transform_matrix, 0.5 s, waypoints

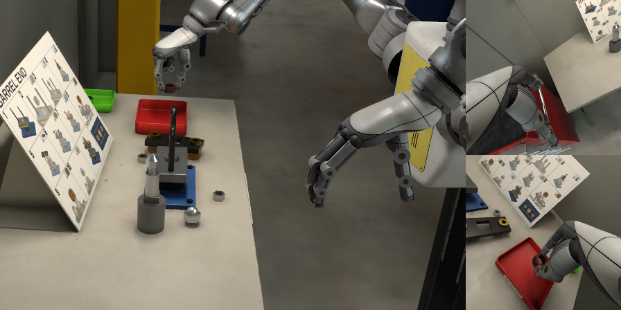R 610 -375 112, 0 0 -100, 96 27 0, 12, tips 15 31 134, 17 70 135, 7 49 67, -11 46 60. L 417 530 320, 0 0 -100, -100 0 0, 104, tips 9 10 133, 25 -112 135, 7 -113 135, -11 -113 131. Base. Camera 725 1292 750, -16 -88 -44, -99 13 8
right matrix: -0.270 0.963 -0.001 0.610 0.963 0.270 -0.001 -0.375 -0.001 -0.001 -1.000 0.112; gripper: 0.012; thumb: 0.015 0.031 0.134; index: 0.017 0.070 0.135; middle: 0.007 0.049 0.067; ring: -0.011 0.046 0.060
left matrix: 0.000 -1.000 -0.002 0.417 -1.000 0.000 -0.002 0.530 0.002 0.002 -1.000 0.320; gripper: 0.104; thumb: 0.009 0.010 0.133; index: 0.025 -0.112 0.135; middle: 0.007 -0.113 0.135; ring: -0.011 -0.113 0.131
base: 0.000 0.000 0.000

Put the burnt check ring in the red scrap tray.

right matrix: -0.269 0.963 0.001 0.610 0.963 0.269 -0.002 -0.381 -0.002 0.000 -1.000 0.105; gripper: 0.000; thumb: 0.016 0.045 0.130; index: 0.018 0.057 0.132; middle: 0.007 0.049 0.068
left matrix: 0.000 -1.000 -0.001 0.417 -1.000 0.000 -0.001 0.531 0.001 0.001 -1.000 0.319
base: 0.000 0.001 0.000
